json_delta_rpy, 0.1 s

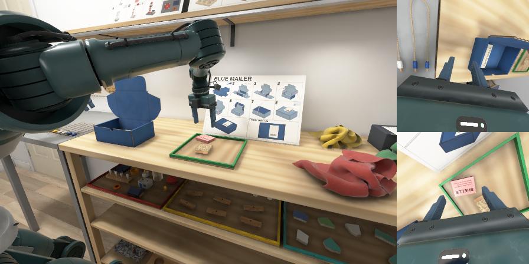R 585 -294 89, 13 -4 -99, -31 -95 0, 85. L 491 282 139, 17 -37 -91, -1 -93 37, 40. Base. Camera -132 -590 321, 86 39 -34, 40 -91 -3

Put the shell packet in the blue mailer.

{"right": {"position": {"x": 0.4, "y": -1.2, "z": -17.6}, "rotation": {"roll": 0.0, "pitch": 0.0, "yaw": 0.8}, "grip": 0.81}}
